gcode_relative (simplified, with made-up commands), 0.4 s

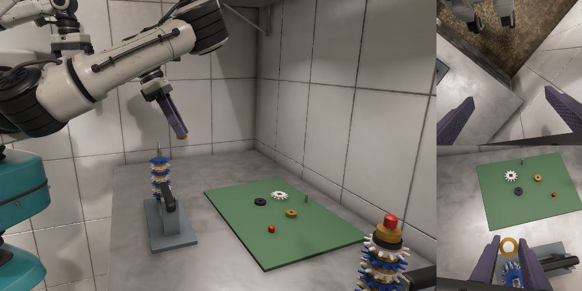R 423 -294 1080, 17 -39 -90, -92 -39 -1, 33. L 427 107 1200, 0 0 -100, 0 100 0, 128. Base. Camera -247 -697 1272, 88 38 -29, 39 -92 -1

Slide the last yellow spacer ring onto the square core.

T1 G91 G1 X-42.5 Y41.4 Z9.7 A0.2 B-0.1 C-2.3 S28.0
